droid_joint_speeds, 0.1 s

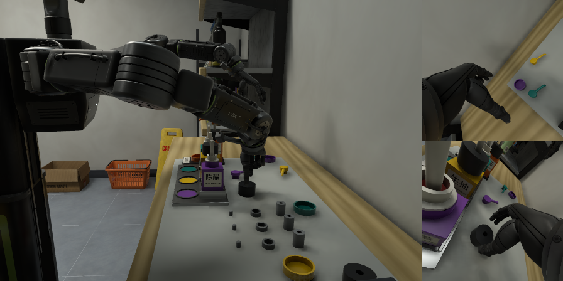R joints 91 53 -111 90 118 -40 -47, 543 -204 923, 0 0 -100, 39 92 0, 59, tips 13 3 105, 20 75 106, 6 75 106, -8 34 56, -18 33 50. L joints 110 31 -112 76 95 -48 23, 662 130 1092, 1 0 -100, -92 40 0, 81, tips 13 10 103, 18 -89 104, 3 -90 105, -11 -90 102, -24 -88 86. Torso joints 748. Base. Camera 275 -942 1217, 21 95 -24, 98 -22 0

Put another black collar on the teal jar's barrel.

[-0.15, -0.04, 0.03, -0.07, -0.02, 0.08, -0.07, 0.26, 0.000, 0.000, 0.000, 0.000, 0.000, 0.000, 0.000, 0.000, 0.000, 0.000, 0.000, 0.000, 0.000, 0.000, 0.000, 0.00, 0.00, 0.00, 0.00, 0.00, 0.00, 0.00, 0.00, 0.000, 0.000, 0.000, 0.000, 0.000, 0.000, 0.000, 0.000, 0.000, 0.000, 0.000, 0.000, 0.000, 0.000, 0.000, 0.000, 0.000, 0.000, 0.00]
